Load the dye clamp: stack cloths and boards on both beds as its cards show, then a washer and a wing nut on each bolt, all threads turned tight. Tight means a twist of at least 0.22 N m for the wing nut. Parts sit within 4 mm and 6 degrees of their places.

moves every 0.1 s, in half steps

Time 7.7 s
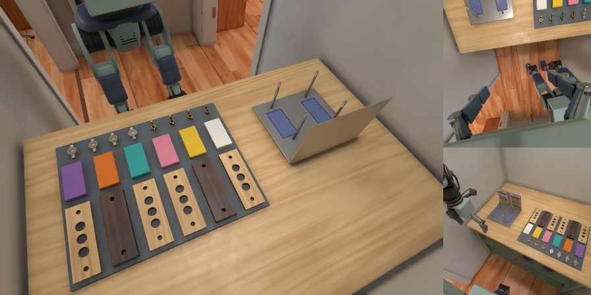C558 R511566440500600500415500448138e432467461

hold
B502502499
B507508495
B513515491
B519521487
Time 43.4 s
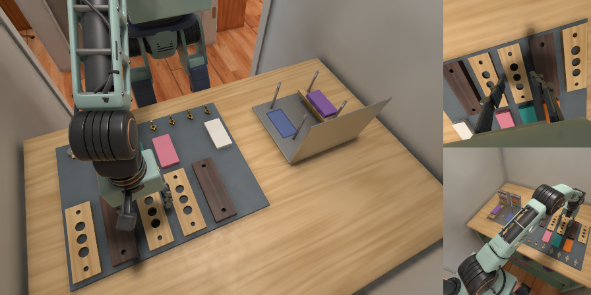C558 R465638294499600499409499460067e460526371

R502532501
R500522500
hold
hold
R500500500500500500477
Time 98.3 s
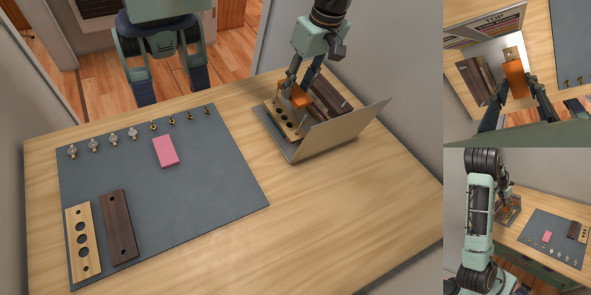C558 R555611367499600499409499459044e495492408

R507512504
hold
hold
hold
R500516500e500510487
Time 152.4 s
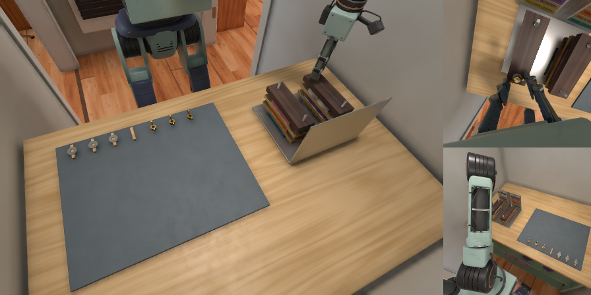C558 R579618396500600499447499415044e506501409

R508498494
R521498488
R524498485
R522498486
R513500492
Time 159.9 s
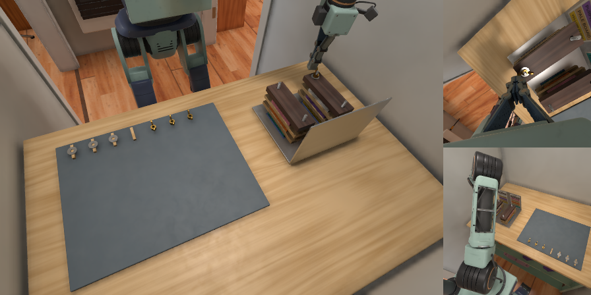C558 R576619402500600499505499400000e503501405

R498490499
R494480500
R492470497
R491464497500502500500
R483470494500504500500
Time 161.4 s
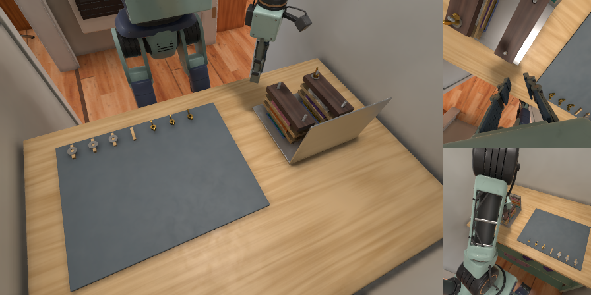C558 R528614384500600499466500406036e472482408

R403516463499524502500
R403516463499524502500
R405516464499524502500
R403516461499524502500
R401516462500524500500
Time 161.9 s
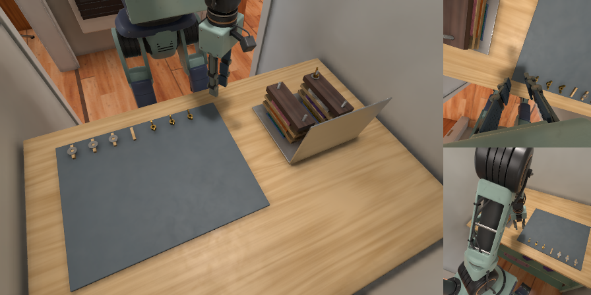C558 R500618374500600499445499416036e461479409

R403516463500522500500
R403516463499524502500
R403514461499524502500
R403514463499524502500
R401516462499524502500
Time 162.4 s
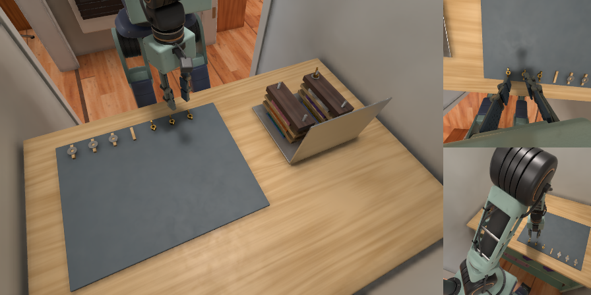C558 R473622364499600500428499431036e449480407

R403516461500522500500e450514485
R403516461500524500500e448516485
R403516463499524502500e456516487
R403516463499524502500
R405516462499524502500
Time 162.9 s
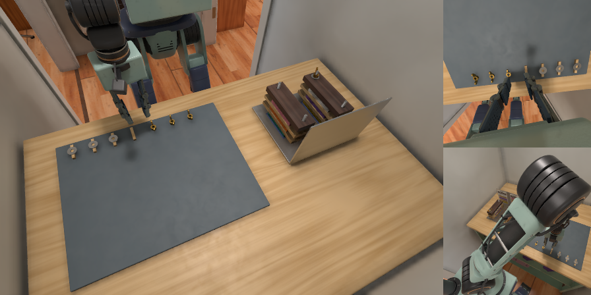C558 R446627354500600500414500449036e436485403

R405518462499522502500
R414518467499520502500
R436522476499516502500
R463522485497510501500
R485514493
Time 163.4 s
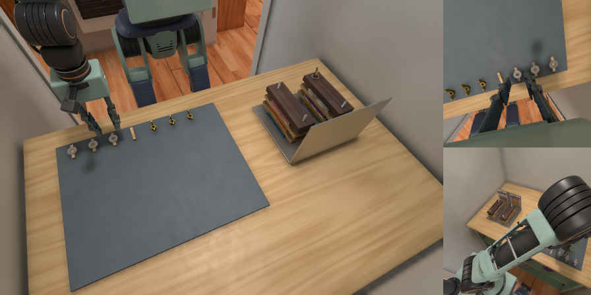C558 R429632347499600500407499462036e427491399

R496504499
R500500500500500500500
hold
R500502500
R502512501
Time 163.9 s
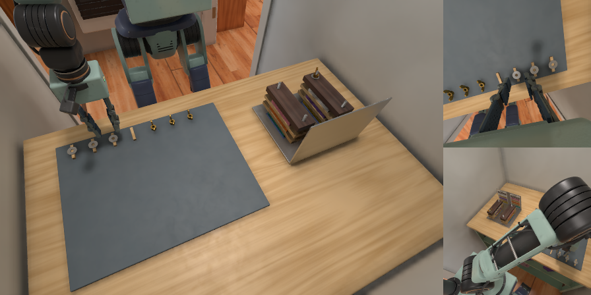C558 R429633347499600500407499462036e426492398

R502524501
R503534499
R503538499
R502532501
R500522500
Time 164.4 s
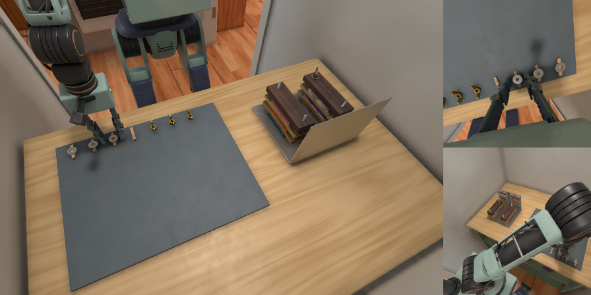C558 R429642347499600500407499462036e426497393

R500510500
hold
R500500500
R500500500500498500478
hold
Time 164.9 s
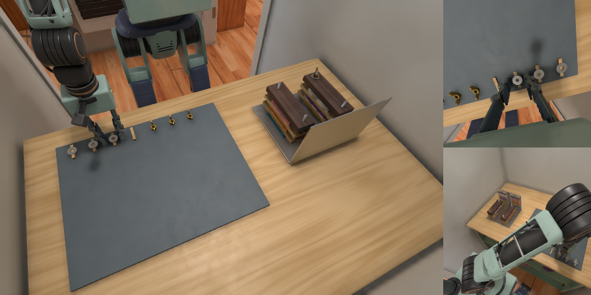C558 R429643347499600500408499462034e426498392

R500500500500500500500
hold
hold
hold
R500498500
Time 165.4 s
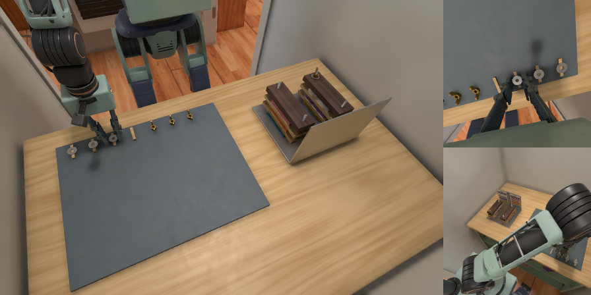C558 R429643347499600500408499462024e426498392

R500490500
R502480501
R512462502
R527446503
R557448507
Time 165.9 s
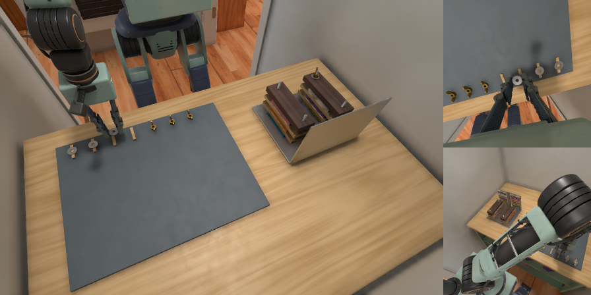C558 R434633348499600499408499462024e428492397

R585460512
R599474512e550478508
R605482514
R605484514
R606484512
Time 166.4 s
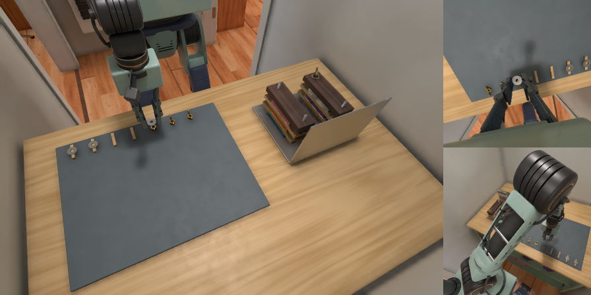C558 R462626351499600500408499462024e443486400

R604486512501498498500
R604484512
R606484512
R605484514
R605486514
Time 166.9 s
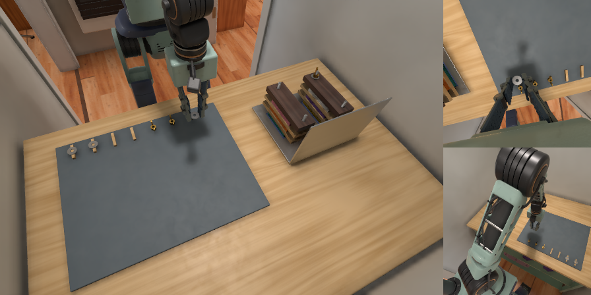C558 R491622354499600500408499461024e458485401

R606484512500498500500e547506499
R606486512e545508498
R604486512e547510499
R605484514
R605484514
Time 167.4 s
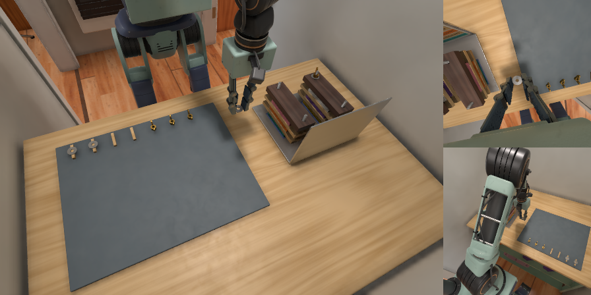C558 R520618358499600500408499460024e472487401

R607484513
R604484512
R606486512
R603486514
R607486513499498497500
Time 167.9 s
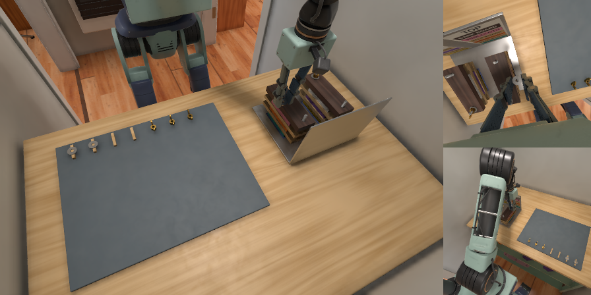C558 R549613361499600500408499460024e488493401

R606486512
R605486514
R605486514e557546500
R606486512
R602490511
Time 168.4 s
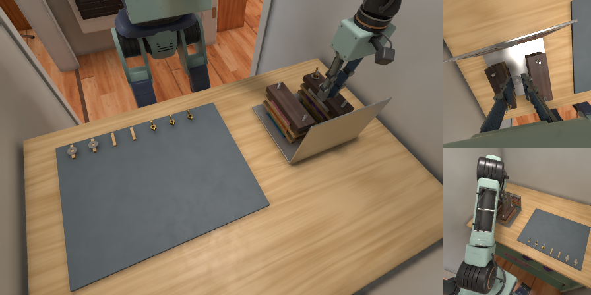C558 R578609365499600499409499459024e504506402

R592496510
R575506509
R547518505
R523528501
R506520500501498498500
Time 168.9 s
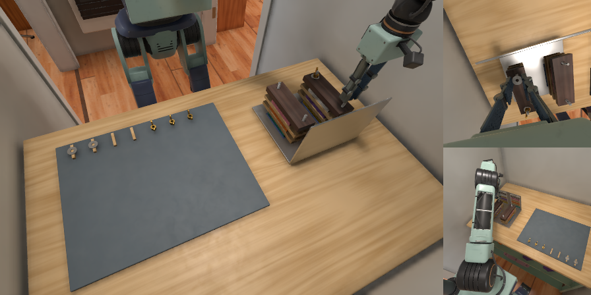C558 R593613367499600499409499459024e517520404

hold
R498500499500500500500
R500500500
hold
hold
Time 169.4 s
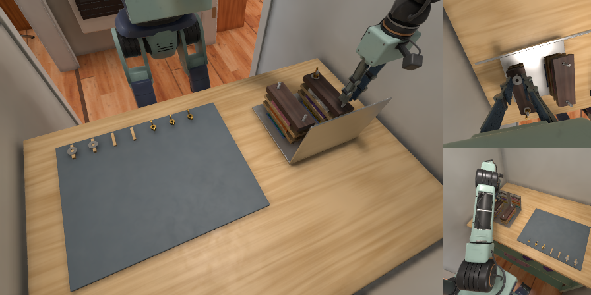C558 R593613367500600499409499459024e517520404

R501502498
R501506498
R500510500
R500510500
R500512500
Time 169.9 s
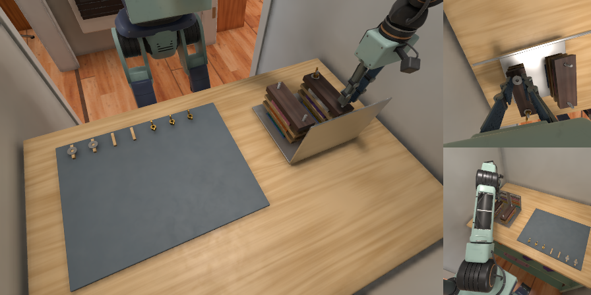C558 R593615366500600499409499459024e517521403

R500512500
hold
R500502500
hold
hold
R500508500
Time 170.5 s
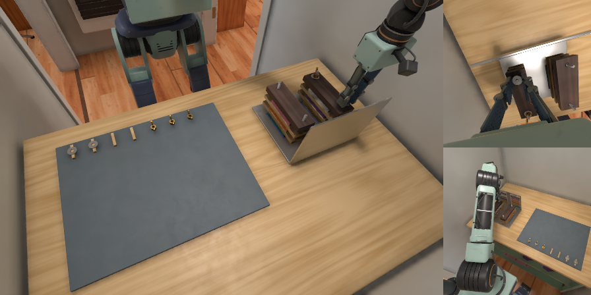C558 R593617366500600499409499459024e518522403

R500516500
R500518500
R500514500
R500508500
R500504500500500500510
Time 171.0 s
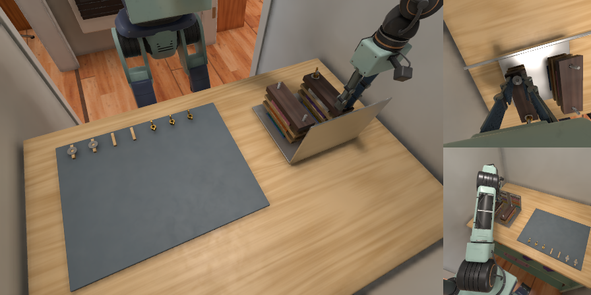C558 R593620366500600499409499459024e518524403

R498500499500500500504
hold
R500500500
hold
hold
hold
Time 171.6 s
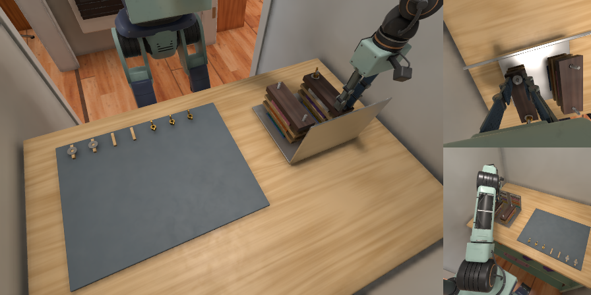C558 R593621366500600499409499459028e518524403

R504502501
R506504502
R498502499
R491502497
R492502497
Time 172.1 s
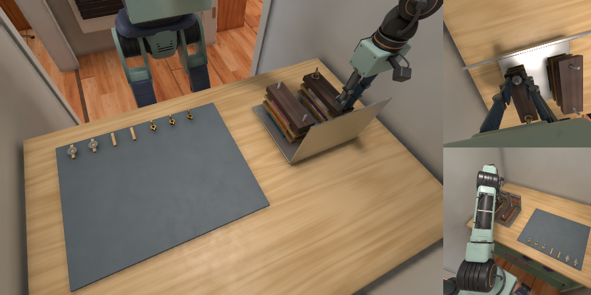C558 R592621366500600499409500459028e518523403

R500502500500500500507
R504502501
hold
hold
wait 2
R500484500
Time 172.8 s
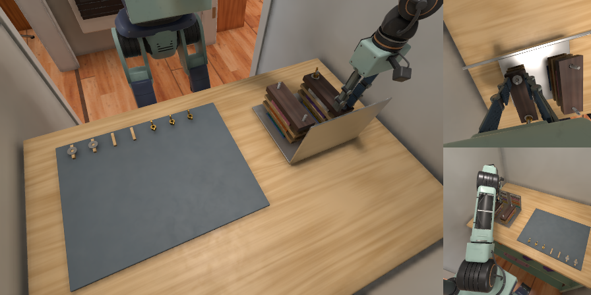C558 R593621366500600499409500459035e518523403

R496464501500498500500
R479444499500492500500
R462440500500484500515
R444460502500476500500
R432486502500472500500
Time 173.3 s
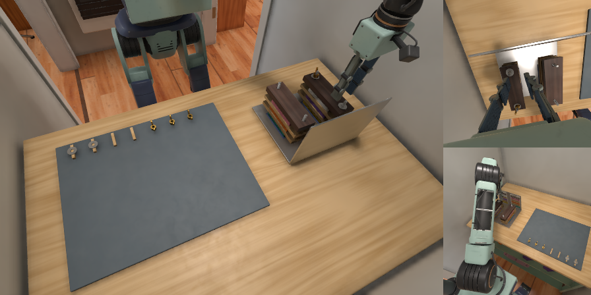C558 R585609367500600499414499448044e510511403

R423502502500470500500e439450486
R419506502502468501500e439456486
R415508503501464503500e441458488
R417510503499464502500
R415512503500466500500
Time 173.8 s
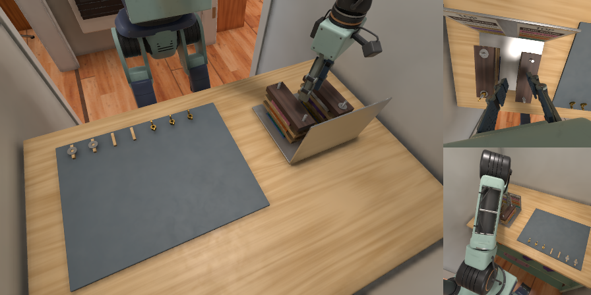C558 R562611367500600498435499424050e493497400

R415510503502466501500
R415510503501466503500
R415510503501466503500
R417512503502466501500
R415516503500466500500
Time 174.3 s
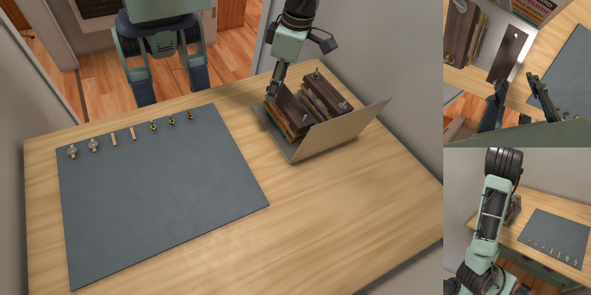C558 R538614368500600499463499407050e478489400

R415520503499466502500
R415520503499466502500
R415524501502464501500
R415524501502466501500
R415524503499466502500
